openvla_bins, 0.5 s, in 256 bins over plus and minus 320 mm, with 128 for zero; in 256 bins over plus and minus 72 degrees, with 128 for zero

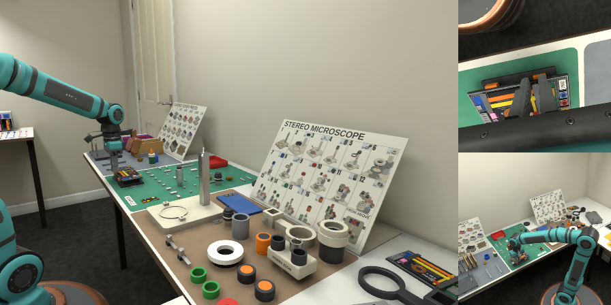R -463 68 1177, -1 97 24, -57 -20 80, 13. Base. Camera 1182, 0 -97 -24

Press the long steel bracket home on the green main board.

136 124 132 128 128 128 27 128 128 128
